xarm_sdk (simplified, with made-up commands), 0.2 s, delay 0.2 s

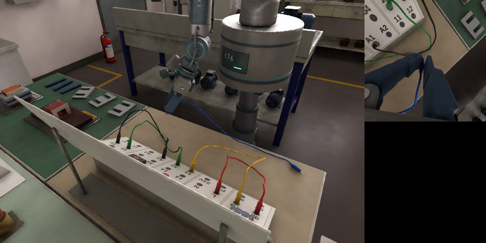R 525 11 949, 32 -30 -90, -62 -78 4, 10. Camera 918 609 1418, -48 -64 -60, -78 62 -4
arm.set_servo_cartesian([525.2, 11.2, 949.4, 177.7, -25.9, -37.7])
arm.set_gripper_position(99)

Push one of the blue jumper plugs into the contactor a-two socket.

arm.set_servo_cartesian([567.8, 29.6, 948.6, 187.6, -13.4, -35.6])
arm.set_gripper_position(0)
